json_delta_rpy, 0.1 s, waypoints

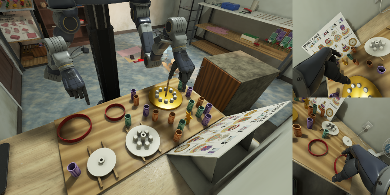R 388 -261 140, 0 6 -100, 100 7 0, 61, tips 15 -6 125, 16 97 126, 7 44 74, -10 40 66, -21 39 59. L 591 118 221, 0 -7 -100, -100 5 -1, 61, tips 15 5 125, 16 -97 126, 7 -43 74, -10 -40 66, -21 -39 59. Base. Camera 946 -282 607, -60 40 -69, 52 85 5

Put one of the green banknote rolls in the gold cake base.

{"right": {"position": {"x": 24.1, "y": 101.3, "z": -11.1}, "rotation": {"roll": 4.9, "pitch": -0.5, "yaw": 6.6}, "grip": 0.53, "thumb": {"thumb_x": 0.0, "thumb_y": 6.5, "thumb_z": 0.1}, "index": {"index_x": 0.0, "index_y": -4.7, "index_z": -0.5}, "middle": {"middle_x": 0.1, "middle_y": 0.0, "middle_z": 0.2}, "ring": {"ring_x": -0.1, "ring_y": 0.0, "ring_z": 0.5}, "little": {"little_x": 0.0, "little_y": 0.0, "little_z": 1.0}}, "left": {"position": {"x": 23.0, "y": 74.4, "z": -69.7}, "rotation": {"roll": -7.4, "pitch": -1.1, "yaw": -4.6}, "grip": 0.42, "thumb": {"thumb_x": 0.0, "thumb_y": -15.9, "thumb_z": -0.2}, "index": {"index_x": 0.0, "index_y": 11.7, "index_z": -0.2}, "middle": {"middle_x": 0.0, "middle_y": 0.0, "middle_z": 0.3}, "ring": {"ring_x": 0.0, "ring_y": -0.1, "ring_z": -0.2}, "little": {"little_x": 0.0, "little_y": 0.0, "little_z": 1.0}}, "base": {"forward": 0.2, "left": -0.6, "turn_left": 0.0}}
